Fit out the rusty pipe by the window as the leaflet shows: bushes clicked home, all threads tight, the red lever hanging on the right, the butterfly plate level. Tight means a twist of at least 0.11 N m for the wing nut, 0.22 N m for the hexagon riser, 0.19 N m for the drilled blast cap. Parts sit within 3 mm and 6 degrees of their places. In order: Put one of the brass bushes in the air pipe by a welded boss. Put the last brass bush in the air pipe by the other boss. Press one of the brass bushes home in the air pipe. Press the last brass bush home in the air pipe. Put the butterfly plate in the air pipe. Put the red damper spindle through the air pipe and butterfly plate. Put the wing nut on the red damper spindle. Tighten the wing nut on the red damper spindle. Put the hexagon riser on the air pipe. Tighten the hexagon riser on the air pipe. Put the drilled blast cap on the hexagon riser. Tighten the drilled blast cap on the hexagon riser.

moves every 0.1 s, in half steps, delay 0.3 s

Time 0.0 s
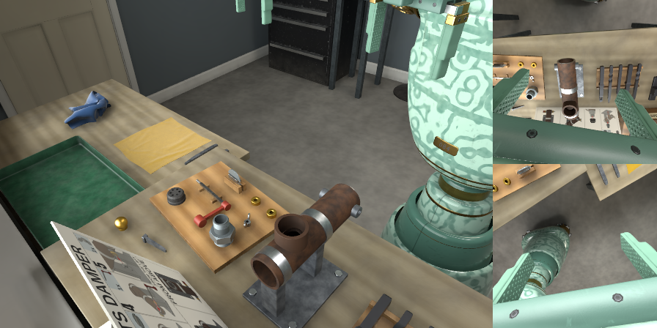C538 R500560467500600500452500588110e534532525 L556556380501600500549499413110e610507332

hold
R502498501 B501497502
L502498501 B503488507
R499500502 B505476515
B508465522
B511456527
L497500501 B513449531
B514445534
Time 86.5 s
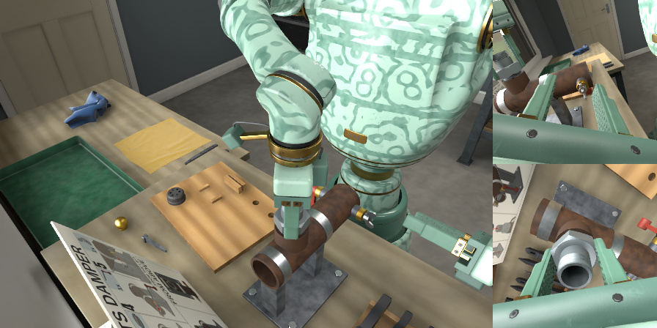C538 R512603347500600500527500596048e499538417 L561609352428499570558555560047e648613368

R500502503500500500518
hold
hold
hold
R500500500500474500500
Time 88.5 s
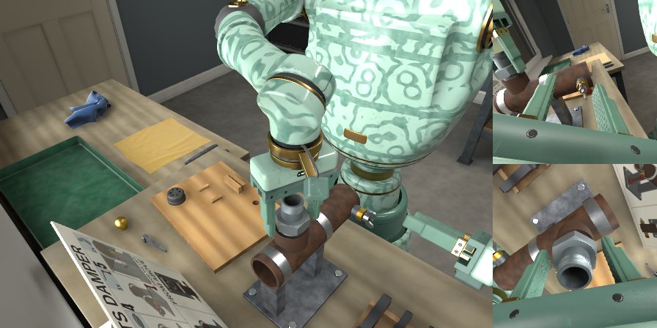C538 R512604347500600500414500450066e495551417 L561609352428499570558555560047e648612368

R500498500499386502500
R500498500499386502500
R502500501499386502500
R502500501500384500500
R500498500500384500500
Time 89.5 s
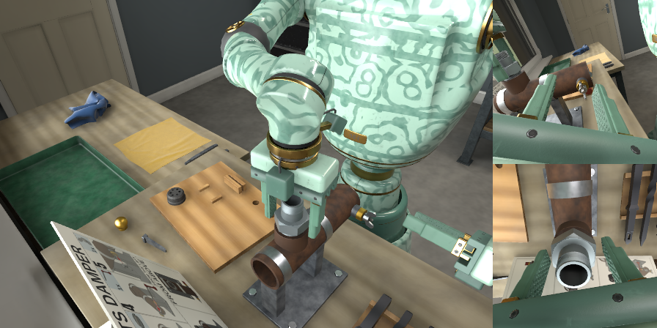C538 R513604346500600500587500450066e497560416 L561609352428499570558555560047e648613368

R500498500500448500500
hold
R500500500500494500500
hold
hold
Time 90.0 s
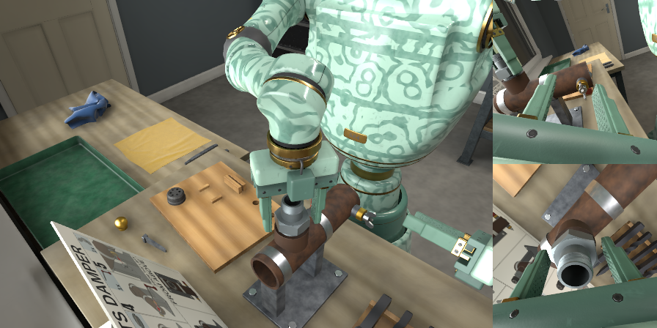C538 R513604346500600500598500520066e498562416 L561609352428499570558555560047e648612368

R502498501500502500460
R502498501500502500460
R500498500500500500460
R499498502500500500490
R499498502500526500490
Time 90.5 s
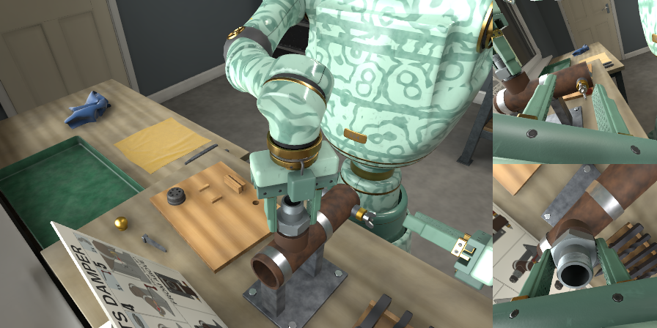C538 R513604346500600500598500521047e498562416 L561609352428499570558555560047e648612368

R499498502500570500490
R500500500500602500500
R502500501500612500500
R502500501500612500500
R502500501501614498500
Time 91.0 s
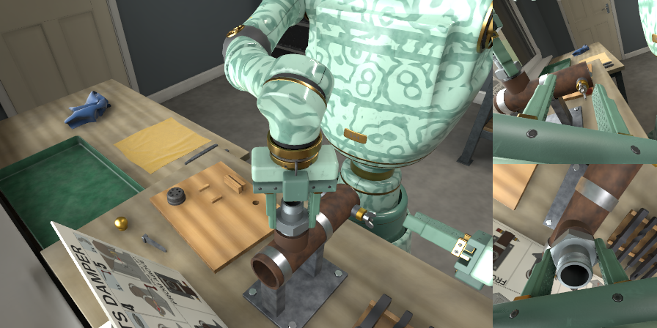C538 R512604346500600500598500478048e498561416 L561608352428499570558555560047e648612368

R502500501501614498500
R503500500500614497500
R503500500500614497500
R503500500500614497500
R503500500500614497500e494478501
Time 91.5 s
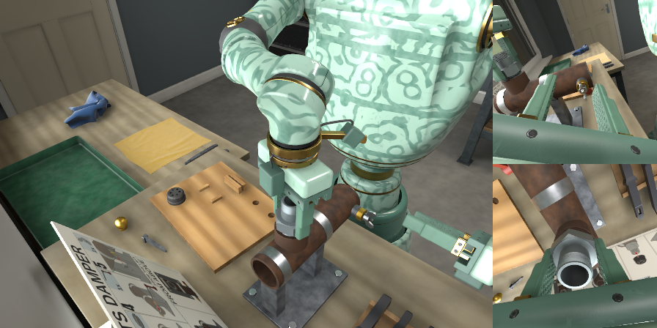C538 R512604347499600500541500409048e497558416 L561608352428499570558555560047e648612368

R504502498498614499500
R504502498498614499500
R504502498498614499500
R503502497498614499500
R503502497498614499500
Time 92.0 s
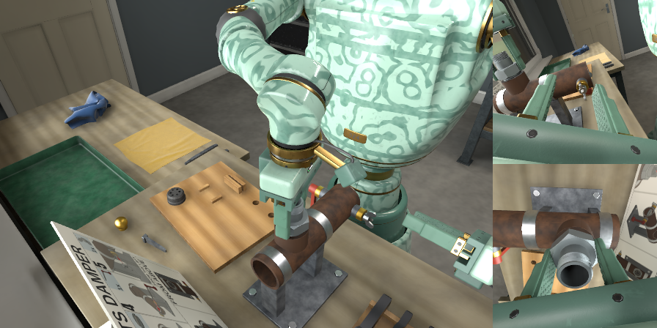C538 R512604347499600501442500418048e496553417 L561608352428499570558555560047e648613368

R503502497498614499500
R501502496498614499500
R501502496497614500500e500476503
R501504496497616500500
R500504497497616500500
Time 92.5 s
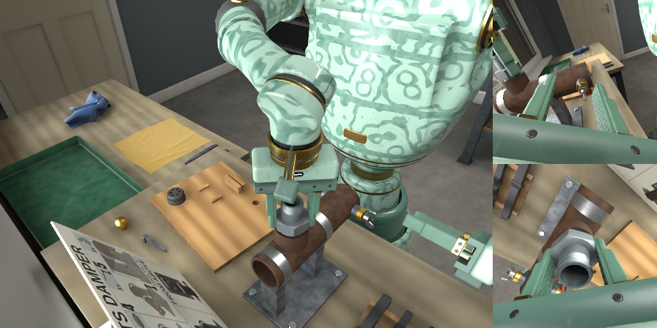C538 R513604347500600501400500508048e496549417 L561608352428499570558555560047e648613368

R498504496497614500500
R497504497499614502500
R497504497499614502500
R498504499499614502500
R497504500499614502500e507476501
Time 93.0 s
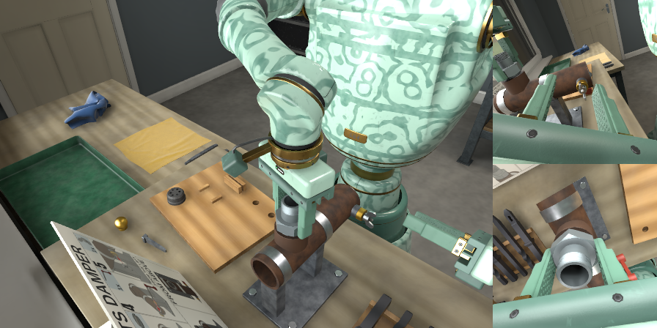C538 R513604347500600501456500590048e497544417 L561608352428499570558555560047e648612368

R497504500499590502500
R497504500499546502500
hold
hold
R496504502499498502518
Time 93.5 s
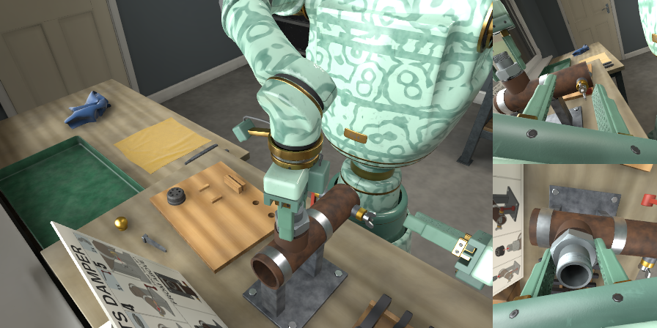C538 R513604346500600500545500589048e499539417 L562609352428499570558555560047e648612368

hold
hold
R502500501500500500500
R503498500500492500500
R503498500500454500500
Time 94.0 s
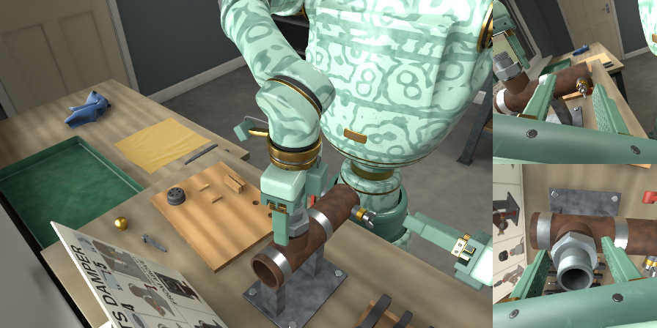C538 R512605347500600500546500589066e498538417 L561609352428499570558555560047e648612368

R503500500500410500500
R500500500500388500500
R500500500500386500500e496516499
R500498500499386502500
R502498501499384502500
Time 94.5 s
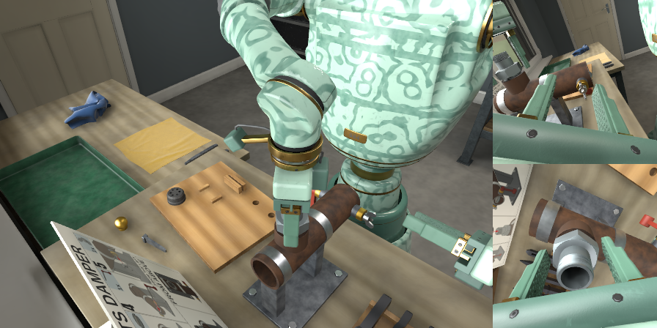C538 R513605346500600500494500600066e497542417 L561609352428499570558555560047e648612368

R500498500500384500500
R500500500500386500500
R502500501500386500500
R502500501499386502500
R500498500499386502500e501512498
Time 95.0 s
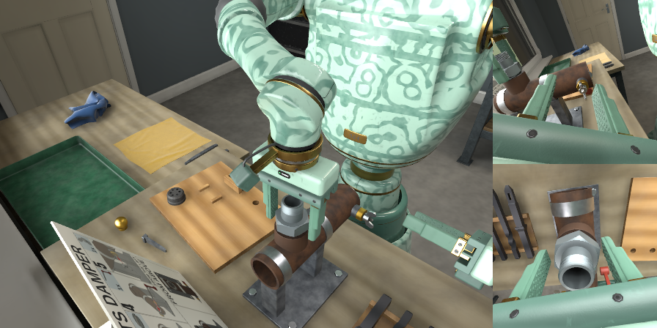C538 R513605346500600500411500545066e496547417 L561608352428499570558555560047e648613368

R500498500500384503500
R502498501502384501500
R502500501500386500500
R500500500500386500500
R499500502499386502500
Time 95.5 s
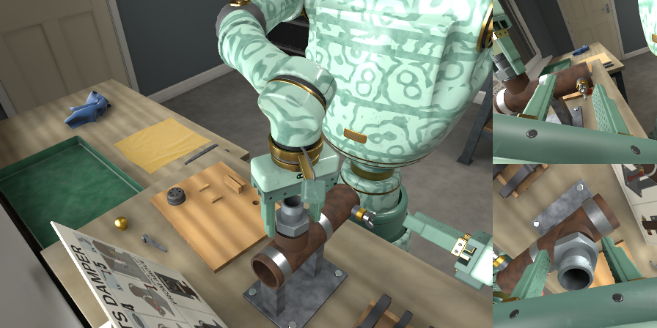C538 R513605346500600500411500454066e496550417 L561608352428499570558555560047e648612368

R500498500499384502500
R500498500499384502500
R502500501500386500500
R502500501500386500500
R500500500499386502500e501506498
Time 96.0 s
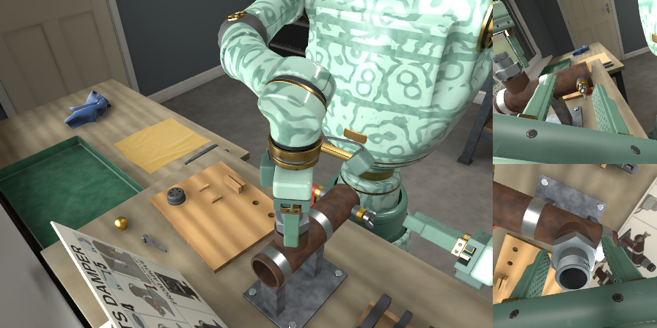C538 R513605346500600500495500400066e496555416 L561608352428499570558555560047e648612368

R500498500499384502500
R500498500499384502500
R502498501499388502500
R500500503499408502500
R499498502500434500500
